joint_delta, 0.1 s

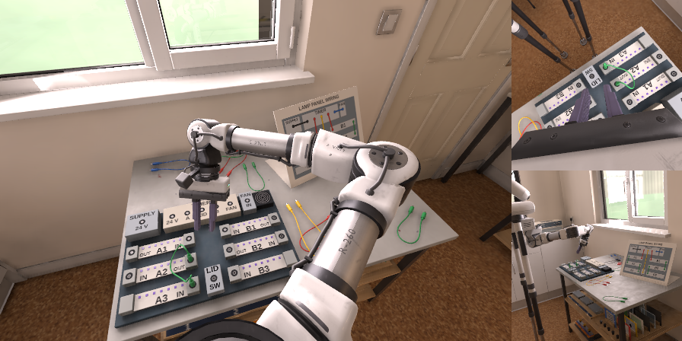R joints 60 99 -94 112 -53 93 72, 590 9 182, -49 20 -85, 37 93 0, 26. Torso joints 606. Base. Camera 249 -23 672, 70 -20 -69, -28 -96 0

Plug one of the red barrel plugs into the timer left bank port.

R445509498434467572362500 B500500500
